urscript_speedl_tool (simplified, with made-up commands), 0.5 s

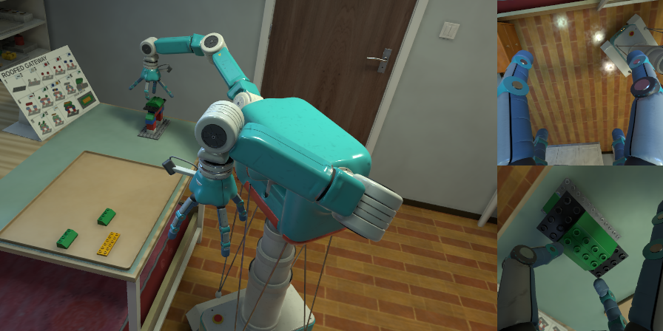R -330 769 1633, 1 100 1, -16 1 -99, 55, tips 0 -34 123, 95 0 109, 0 34 123, -95 0 110. L -4 522 566, 0 100 -1, -47 1 88, 126, tips 0 73 123, 73 0 123, 0 -73 123, -73 0 123. Base. Camera 1702, 8 55 83, 99 -14 0

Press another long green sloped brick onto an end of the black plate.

right: speedl(in_tool([0.030, 0.225, -0.029, 0.00, 0.00, 0.02]), a=5)
right: rq_move(42)
right: set_thumb([0.000, -0.032, 0.001])
right: set_index([0.000, 0.000, 0.000])
right: set_middle([0.000, 0.033, 0.000])
right: set_ring([0.000, 0.000, 0.000])
left: speedl(in_tool([0.000, 0.000, 0.000, 0.00, 0.00, 0.00]), a=5)
left: rq_move(0)
left: set_thumb([0.000, 0.000, 0.000])
left: set_index([0.000, 0.000, 0.000])
left: set_middle([0.000, 0.000, 0.000])
left: set_ring([0.000, 0.000, 0.000])
set_base([0.000, 0.000, 0.000])
